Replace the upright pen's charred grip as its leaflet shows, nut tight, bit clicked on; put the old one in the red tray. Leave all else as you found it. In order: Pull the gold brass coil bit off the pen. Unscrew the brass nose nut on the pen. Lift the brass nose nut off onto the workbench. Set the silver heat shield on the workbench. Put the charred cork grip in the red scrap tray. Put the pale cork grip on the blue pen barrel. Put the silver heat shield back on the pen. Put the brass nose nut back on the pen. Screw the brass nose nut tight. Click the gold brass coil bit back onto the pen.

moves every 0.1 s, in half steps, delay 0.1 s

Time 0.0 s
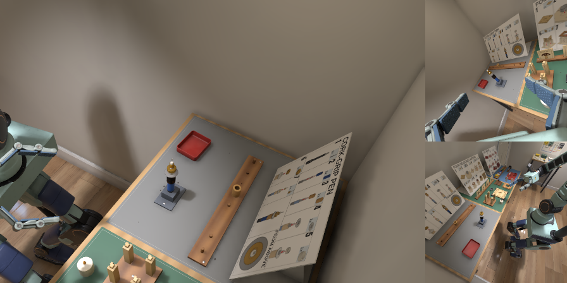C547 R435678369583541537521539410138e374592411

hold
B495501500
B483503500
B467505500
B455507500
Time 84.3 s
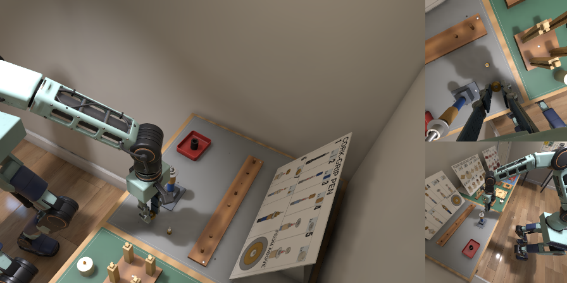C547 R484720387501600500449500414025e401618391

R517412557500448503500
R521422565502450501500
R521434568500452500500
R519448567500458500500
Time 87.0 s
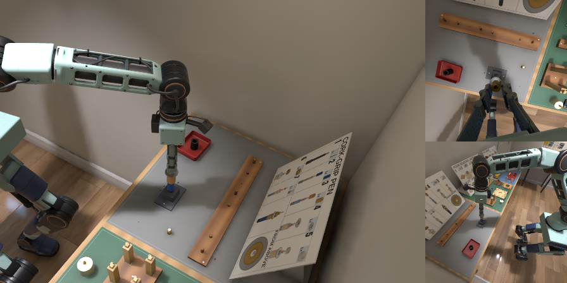C547 R496701409501600500503500400025e408621399

hold
hold
R500504500
R500498500
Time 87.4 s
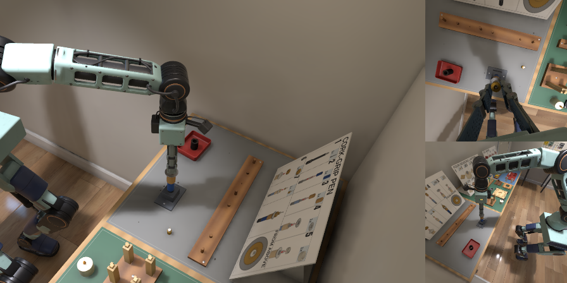C547 R496701409501600500503500400025e408621399

R499496502
R496496502
R499500502
R500506500
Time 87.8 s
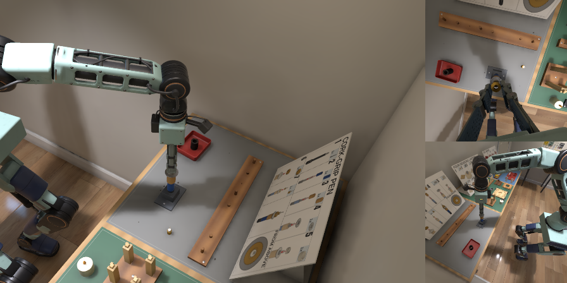C547 R496701410500600500503500400025e408620399

R500510500
R500512500
R500510500
R500508500
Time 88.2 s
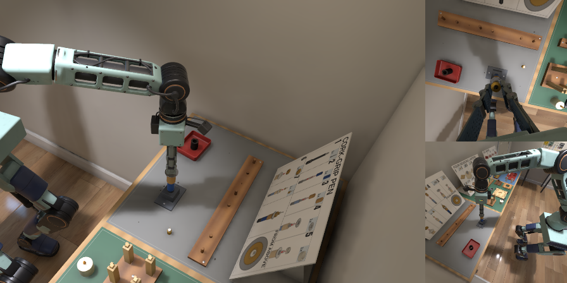C547 R496703410501600500503500400025e408621399

hold
hold
R500506500500548503500
R500506500502596501500
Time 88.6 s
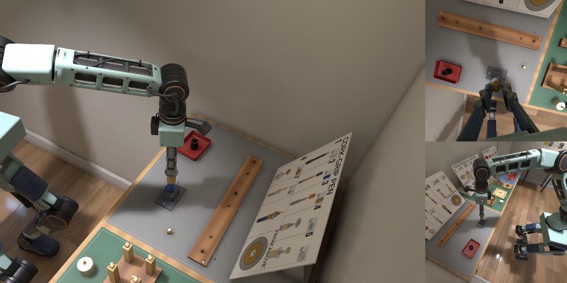C547 R496703410501600500503500400024e408621399

R499506502502614501500
R499506502502616501500
R502506501502618501500
R502506501502618501500
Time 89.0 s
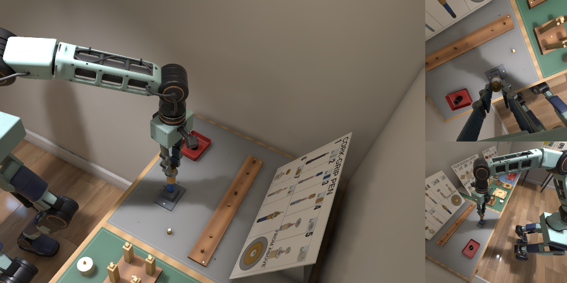C547 R495703410501600500424500435024e408619404

R500506500502618501500
R500506500502618501500
R500506500502618501500
R499506502500616503500
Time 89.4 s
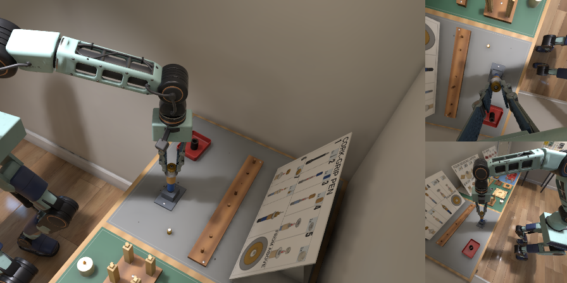C547 R496703410501600500401501516024e408617409

R499506502500618503500
R499506502502618501500
R499506502502618501500
R499508502502618501500
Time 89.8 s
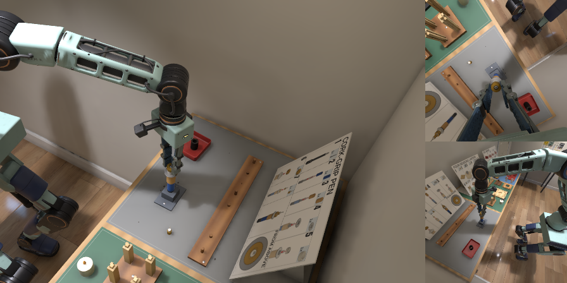C547 R496703409501600500440501580024e408617413

R500508503503618503500
R500508503503618503500
R500508503503618503500
R499508502502618501500
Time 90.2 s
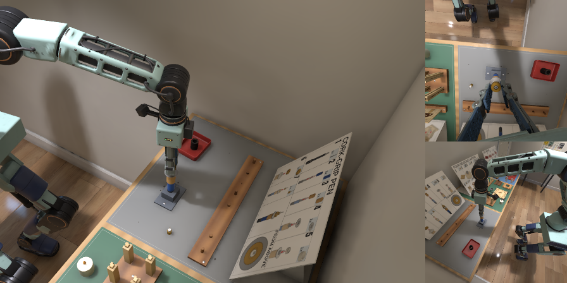C547 R496703409501600500522500597024e409617418

R499508502502618501500
R499508502502618501500
R500508503502616501500
R500508503502616501500
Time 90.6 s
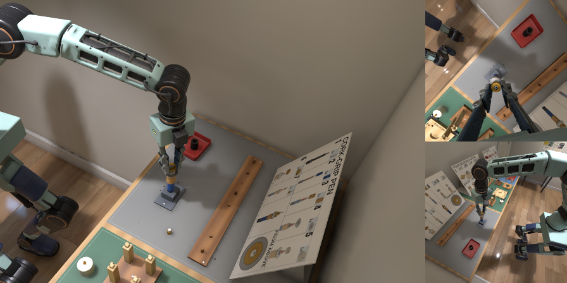C547 R495703409501600500594499535024e410617424

R500508503502618501500
R499508502503618503500
R499508502503618503500
R502508501500618503500
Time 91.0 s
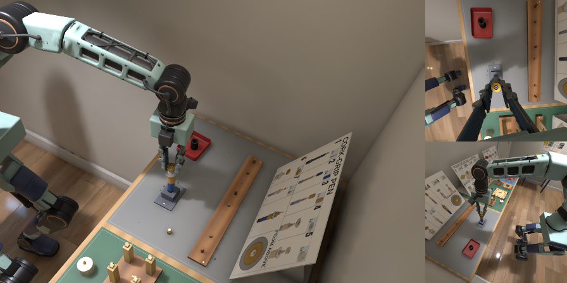C547 R495703409501600500587499451024e410618428

R500508503500618503500
R499508502500616503500
R499508502502610501500
R500510503502604501500
